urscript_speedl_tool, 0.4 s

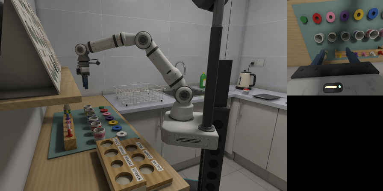R -370 201 1045, 0 100 0, 44 0 -90, 70. Base. Camera 435, 0 24 97, 100 0 0

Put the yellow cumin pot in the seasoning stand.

speedl(in_tool([0.000, 0.000, 0.089, 0.00, 0.00, 0.00]), a=5)
rq_move(93)
set_base([0.000, 0.000, 0.000])
